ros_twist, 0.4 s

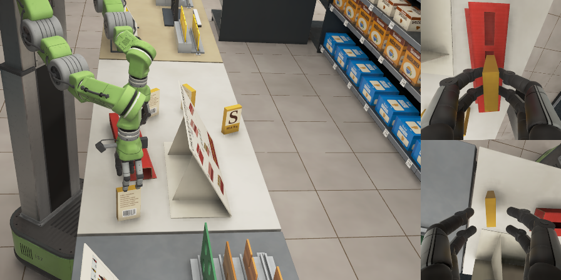R 573 -370 952, 0 0 -100, -76 65 0, 55, tips 19 -36 147, 18 35 146, -18 36 147, -18 -35 147. L 402 -105 955, -11 -1 -99, -72 -69 9, 16, tips 18 15 146, 18 -17 146, -18 -15 146, -18 17 146. Base. Camera 1237 -1317 1864, -34 76 -55, 88 46 9

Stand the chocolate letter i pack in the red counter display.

right_twist: {linear: {x: 0.002, y: -0.001, z: -0.001}, angular: {x: 0.00, y: 0.00, z: 0.00}}
right_gripper: {position: 0.055}
right_thumb: {thumb_x: 0.000, thumb_y: 0.000, thumb_z: 0.000}
right_index: {index_x: 0.000, index_y: 0.000, index_z: 0.000}
right_middle: {middle_x: 0.000, middle_y: 0.000, middle_z: 0.000}
right_ring: {ring_x: 0.000, ring_y: 0.000, ring_z: 0.000}
left_twist: {linear: {x: 0.036, y: -0.003, z: -0.021}, angular: {x: -0.02, y: 0.36, z: -0.05}}
left_gripper: {position: 0.001}
left_thumb: {thumb_x: 0.000, thumb_y: 0.000, thumb_z: 0.000}
left_index: {index_x: 0.000, index_y: 0.000, index_z: 0.000}
left_middle: {middle_x: 0.000, middle_y: 0.000, middle_z: 0.000}
left_ring: {ring_x: 0.000, ring_y: 0.000, ring_z: 0.000}
cmd_vel: {linear: {x: 0.000, y: 0.000}, angular: {z: 0.000}}
